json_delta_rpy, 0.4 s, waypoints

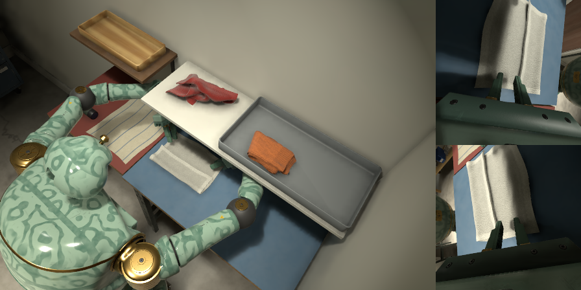R 592 -114 819, -34 53 -78, 93 5 -37, 24. L 572 108 818, -30 -55 -78, -93 -3 37, 23. Base. Camera 70 -472 1960, 44 30 -84, 63 -78 5

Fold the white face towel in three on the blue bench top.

{"right": {"position": {"x": 43.0, "y": -0.2, "z": 4.8}, "rotation": {"roll": 6.3, "pitch": -20.8, "yaw": -0.4}, "grip": 0.24}, "left": {"position": {"x": 43.2, "y": 0.9, "z": 4.3}, "rotation": {"roll": -4.6, "pitch": -21.2, "yaw": 4.4}, "grip": 0.25}, "base": {"forward": 0.1, "left": 0.0, "turn_left": 0.0}}
